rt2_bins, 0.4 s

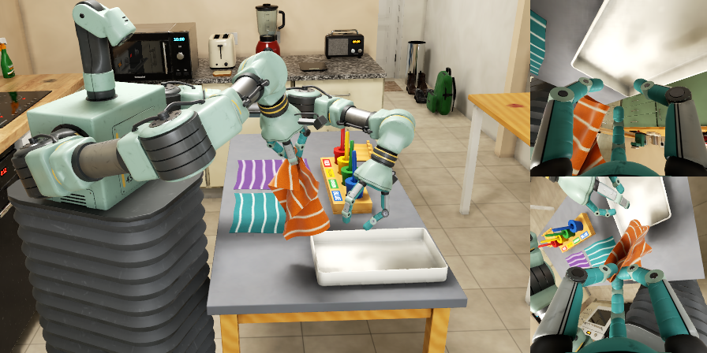R 441 104 297, 10 47 -88, -54 -72 -45, 0, tips 0 -10 144, 2 4 141, -8 2 143. L 563 197 114, -31 -36 -88, 94 3 -35, 50, tips 0 33 147, 29 -17 147, -28 -16 146. Base. Camera 799 -933 739, -35 84 -41, 93 37 -3

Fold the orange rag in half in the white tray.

0 128 128 128 128 128 128 209 128 128 128 128 128 128 128 128 128 129 123 135 128 134 117 140 128 134 128 133 126 128 123 125 128 128 128 128
